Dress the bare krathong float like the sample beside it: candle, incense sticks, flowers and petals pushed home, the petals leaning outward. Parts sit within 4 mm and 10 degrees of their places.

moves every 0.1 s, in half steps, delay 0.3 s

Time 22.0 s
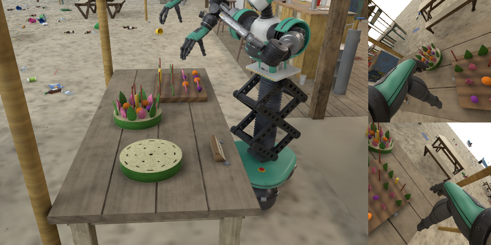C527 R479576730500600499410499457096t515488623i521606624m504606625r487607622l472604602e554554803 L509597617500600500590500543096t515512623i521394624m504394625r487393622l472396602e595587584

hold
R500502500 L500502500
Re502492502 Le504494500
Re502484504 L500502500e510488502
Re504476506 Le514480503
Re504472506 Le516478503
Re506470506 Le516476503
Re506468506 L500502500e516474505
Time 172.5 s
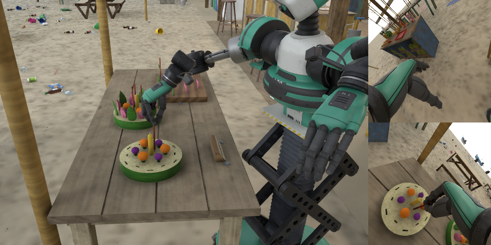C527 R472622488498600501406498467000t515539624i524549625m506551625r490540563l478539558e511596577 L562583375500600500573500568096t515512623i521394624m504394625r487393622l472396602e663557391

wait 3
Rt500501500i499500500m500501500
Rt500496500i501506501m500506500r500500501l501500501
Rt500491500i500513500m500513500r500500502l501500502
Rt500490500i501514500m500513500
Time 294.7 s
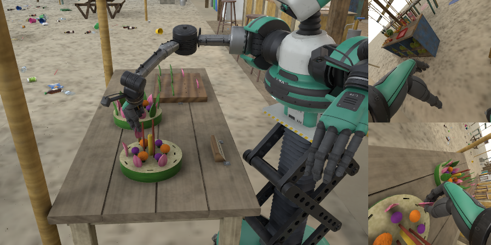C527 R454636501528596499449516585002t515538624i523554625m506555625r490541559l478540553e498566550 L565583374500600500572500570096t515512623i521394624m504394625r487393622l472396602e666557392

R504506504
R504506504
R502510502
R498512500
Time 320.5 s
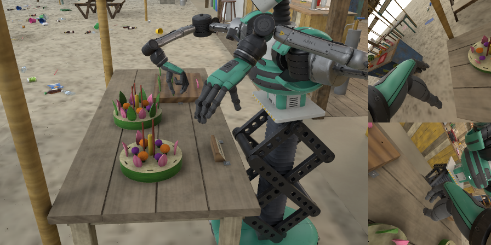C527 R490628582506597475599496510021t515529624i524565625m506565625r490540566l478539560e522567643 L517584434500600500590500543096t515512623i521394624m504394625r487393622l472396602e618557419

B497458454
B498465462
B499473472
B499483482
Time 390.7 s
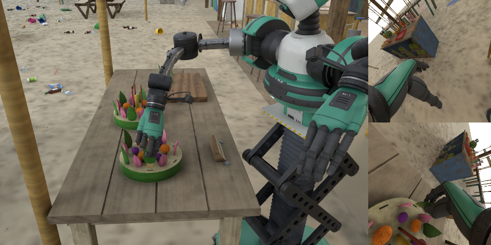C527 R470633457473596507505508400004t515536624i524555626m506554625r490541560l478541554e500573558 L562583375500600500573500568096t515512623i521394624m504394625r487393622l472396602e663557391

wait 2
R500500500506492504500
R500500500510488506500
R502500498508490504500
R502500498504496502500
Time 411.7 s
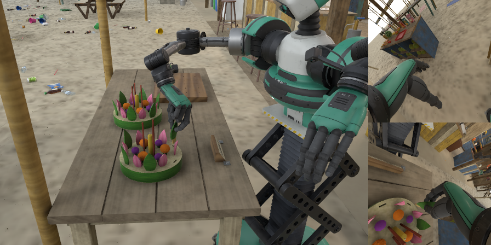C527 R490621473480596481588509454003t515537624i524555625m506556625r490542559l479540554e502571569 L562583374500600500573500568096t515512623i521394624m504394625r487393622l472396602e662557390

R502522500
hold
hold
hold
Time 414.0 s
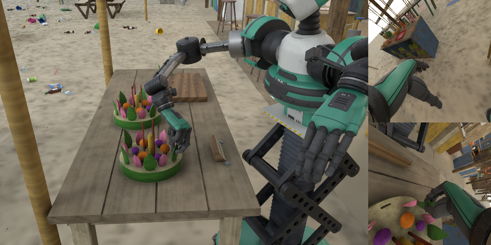C527 R490640472482596478589506455003t515537624i524555625m506556625r490542559l479540554e503580567 L562583374500600500573500568096t515512623i521394624m504394625r487393622l472396602e663557390

hold
hold
hold
R500498500t500502500i500499500m500499500
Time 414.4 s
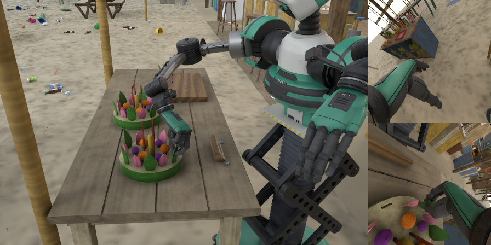C527 R490641472482596478589506455003t515537624i524555625m506556625r490542559l479540554e503581567 L562583374500600500573500568096t515512623i521394624m504394625r487393622l472396602e663557390

R500496500t500499500i500499500m500499500
Ri500501500m500501500
Rt500499500i500502500m500502500
Rt500498500i500503500m500503500
Rt500497500i500503500m500503500
Rt500495500i500507500m500506500r500500502l500500502
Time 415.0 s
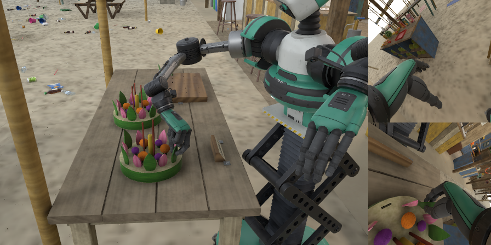C527 R490641472482596478589506455006t515535624i524556625m506557625r490542559l479540554e503581567 L562583374500600500573500568096t515512623i521394624m504394625r487393622l472396602e663557390

hold
R502484500t500497500
R506460498r499500502l500500502e496478504
R506438498500506500500
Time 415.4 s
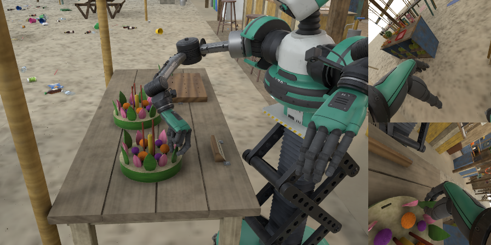C527 R490641472482596478589506455015t515532624i524561625m506562625r490542560l479540555e503581567 L562583374500600500573500568096t515512623i521394624m504394625r487393622l472396602e663557390

R506428500502514500500r500500502l500500502
R494416510500522500500r500500502
R479408523500526500500
R465416537500530500500l500499501e513462538
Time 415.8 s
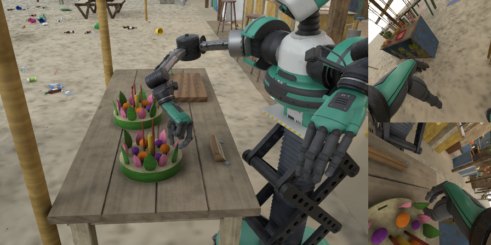C527 R491631472482596478588506452019t515530624i524564625m506564625r490542563l478540557e503577568 L562584374500600500573500568096t515512623i521394624m504394625r487393622l472396602e662557390

R456436542502534500500t500499500i500501500m500501500r500499501
R450456544500538500500t500498500i500502500m500502500
R448470544500540500500r500499501l501500501
R448480544500540500500l501500501
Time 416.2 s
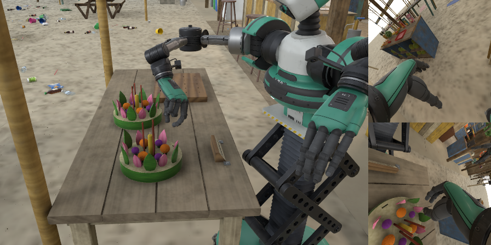C527 R486614477477596483576506436019t515530624i524564625m506564625r490541565l478540558e504570575 L562583374500600500573500568096t515512623i521394624m504394625r487393622l472396602e662557390

R448486544502538500500
R448490544502538500500
R448492544500540500500
R448494544500540500500e515490523
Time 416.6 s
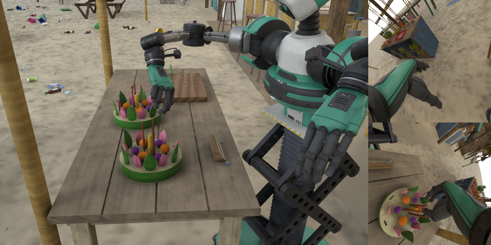C527 R475608487474596490555506417023t515528624i524566625m506566625r490540566l479539559e508567583 L562584374500600500573500568096t515512623i521394624m504394625r487393622l472396602e662557390

R448498544502538502500
R448500542502538502500
R448502542500540500500
R448502542500538500500
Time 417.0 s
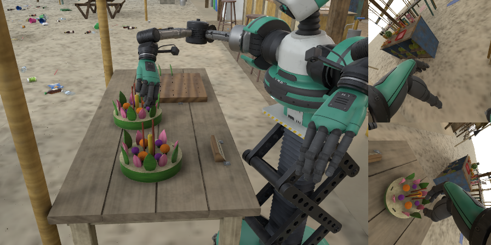C527 R463606497473596498529507404023t515528624i524566625m506566625r490540566l479539560e512566589 L562583374500600500573500568096t515512623i521394624m504394625r487393622l472396602e662557390

R450504542500536500500
R465502529500526500500
R486500511
R498500502502502502500
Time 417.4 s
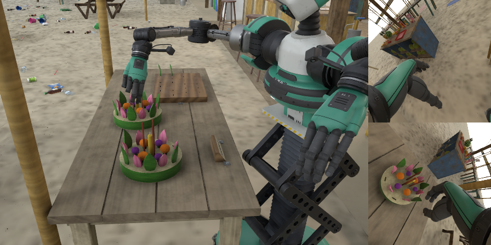C527 R453607507474596507501507400023t515528624i524566625m506566625r490540566l479539560e514565592 L562583374500600500573500568096t515512623i521394624m504394625r487393622l472396602e662557390

hold
hold
hold
B500498498
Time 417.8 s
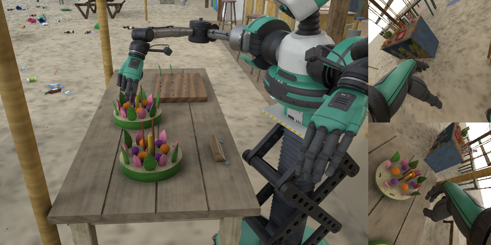C527 R449607510474596509492507401023t515528624i524566625m506566625r490540566l479539560e515565593 L562583374500600500573500568096t515512623i521394624m504394625r487393622l472396602e662557390

B500491491
B499482481
B498472472
B498464463
B498457456
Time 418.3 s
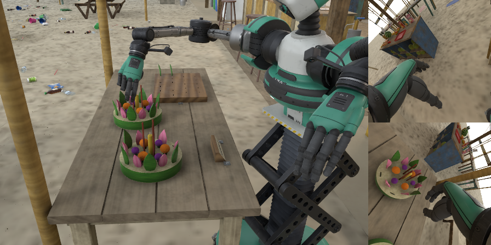C527 R449607512474596510491508401023t515528624i524566625m506566625r490540566l479539560e515565595 L560584375500600500574500567096t515512623i521394624m504394625r487393622l472396602e661557390

B497452450
B496447445
R502498502 B495444441
B495442439
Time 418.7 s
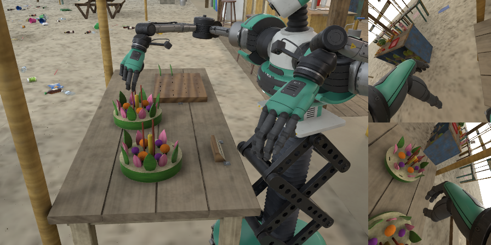C527 R446607542475596512481508402023t515528624i524566625m506566625r490540566l479539560e521565617 L542584394500600500581500559096t515512623i521394624m504394625r487393622l472396602e644557399

B495441439
B495442440
B495445442
B496449446
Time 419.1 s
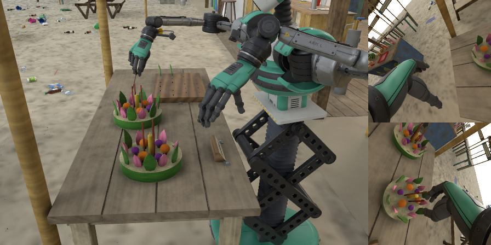C527 R449607591478596516465508407023t515528624i524566625m506566625r490540566l479539560e535565652 L518584429500600500589500545096t515512623i521394624m504394625r487393622l472396602e620557416

B497454452
B498461460
B498469467
B499477476
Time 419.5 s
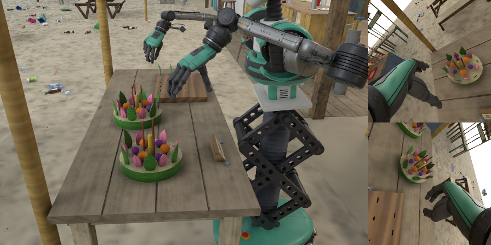C527 R460607639481596520449507414023t515528624i524566625m506566625r490540566l479539560e556565684 L501583468500600500596500529096t515512623i521394624m504394625r487393622l472396602e598557437

B500485485
hold
hold
hold
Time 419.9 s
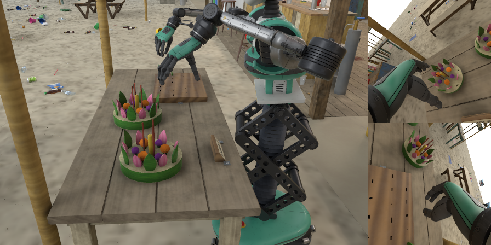C527 R471607667483596521441507420023t515528624i524566625m506566625r490540566l479539560e570565701 L494583492500600499598500519096t515512623i521394624m504394625r487393622l472396602e588557451

hold
hold
hold
hold
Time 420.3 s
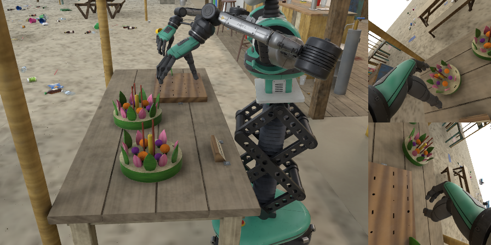C527 R472607668483596522440508420023t515528624i524566625m506566625r490540566l479539560e571565703 L493584493500600500598500518096t515512623i521394624m504394625r487393622l472396602e586557453

hold
R498500502500502500500
R493500522500514500500
R486502546500526500500
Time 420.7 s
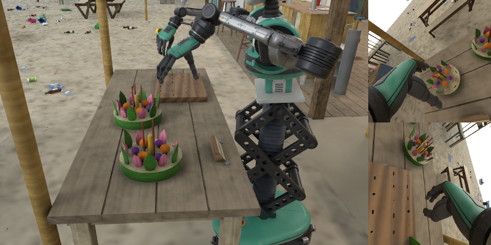C527 R472607669483596522440507420023t515528624i524566625m506566625r490540566l479539560e571565703 L493583494500600500598500518096t515512623i521394624m504394625r487393622l472396602e587557453

R482504559500534500500
R480506563500538500500
R480506563500538500500
R480506563500538500500
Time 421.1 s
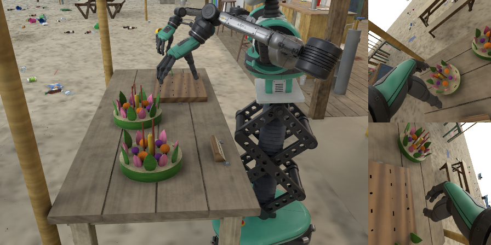C527 R470607673485596523433508426023t515528624i524566625m506566625r490540566l479539560e572565703 L493584494500600500598500518096t515512623i521394624m504394625r487393622l472396602e587557453

R478510563502538500500
R478516563502536500500
R478522563500536500500
R480528563500538500500e482498493
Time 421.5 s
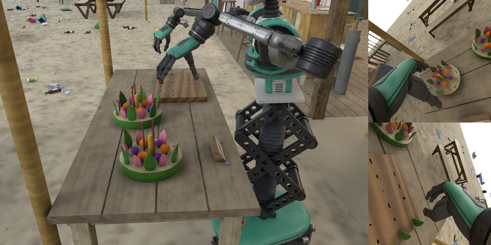C527 R466609687493596526415508448023t515528624i524566625m506566625r490540566l479539560e571566703 L493583494500600500598500518096t515512623i521394624m504394625r487393622l472396602e587557453

R480540563500538500500
R480550559502534500500
R484564545502526500500
R489568530500518502500
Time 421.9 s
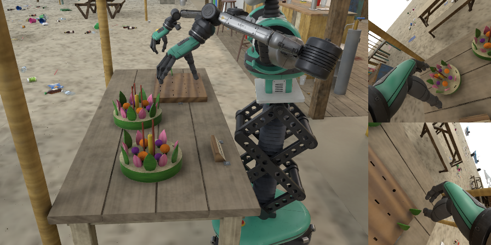C527 R462614701501596527404509473023t515528624i524566625m506566625r490540566l479539560e568566702 L493583494500600500598500518096t515512623i521394624m504394625r487393622l472396602e587557453

R495560516500510502500
R498544504
R500522500
hold
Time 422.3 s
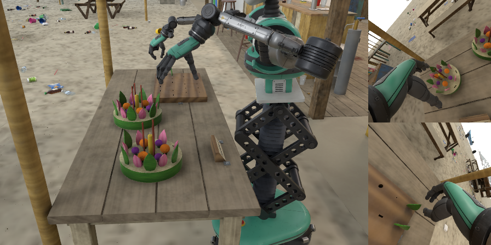C527 R459626711506596526401509493023t515528624i524566625m506566625r490540566l479539560e564569700 L493584494500600500598500518096t515512623i521394624m504394625r487393622l472396602e587557453

hold
hold
hold
hold
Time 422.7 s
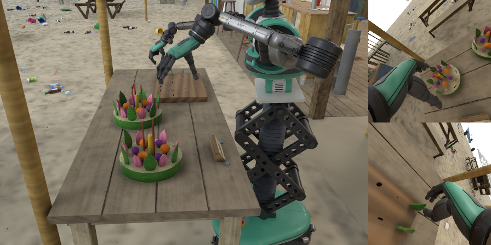C527 R459632712506596526400508495023t515528624i524566625m506566625r490540566l479539560e563571699 L493583494500600500598500518096t515512623i521394624m504394625r487393622l472396602e587557453

hold
R502508502500500498500
R504518504
R504528502
R504534502
R506536500
R506534500t500502500i500497500m500497500
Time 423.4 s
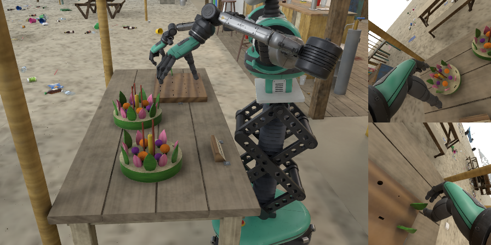C527 R460635712507596526401509494023t515528624i524566625m506566625r490540566l479539560e563572699 L493583494500600500598500518096t515512623i521394624m504394625r487393622l472396602e587557453

R504526500t500501500i499499500m500499500
R502518500t501505499i499497499m500497499r500500498l500500498
R502508500t500503500i500497500m500497500r500500501l500499500
Rt500502500i500498500m500498500r500500501l501500500
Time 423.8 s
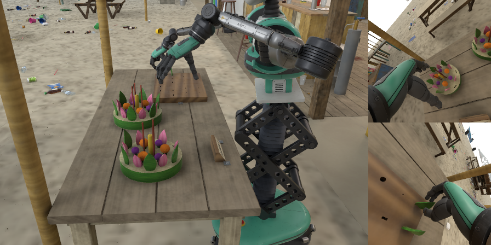C527 R461642712507596526401509495021t515529624i524564626m506564625r490540566l479539560e563574699 L493583494500600500598500518096t515512623i521394624m504394625r487393622l472396602e587557453

R500500500t500503500i500498500m500498500r500500498l500500498
Rt500502500i500497500m500497500r500500501l500500501
Rt500503500i500495500m500495500r500500501l500500501
hold
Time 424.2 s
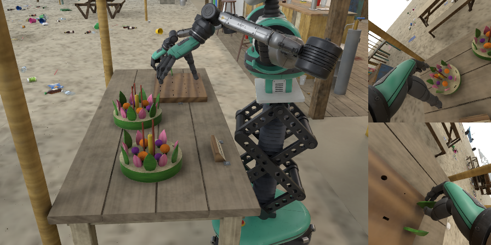C527 R461644712507596526401509494015t515532624i524562625m506562625r490540566l479539559e563575699 L493583494500600500598500518096t515512623i521394624m504394625r487393622l472396602e587557453

Rt500503501i500495500m500495500
Ri500495500m500495500
Rt500504500i500495500m500495500
Rt500503499i500499499m500499499
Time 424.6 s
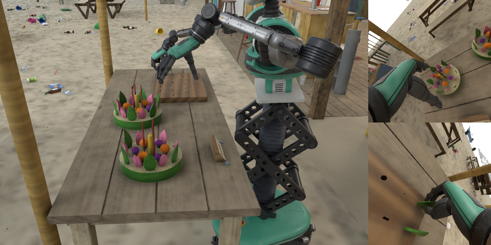C527 R461644712507596526401509494007t515535624i524557625m506557625r490540566l479539560e563575699 L493583494500600500598500518096t515512623i521394624m504394625r487393622l472396602e587557453

Rt500508497i499498498m500499498r500500498l500500498
Ri499499499r500500497
Ri499497499m500497499r500500497l501500497
Ri499496499m499496499r500500497
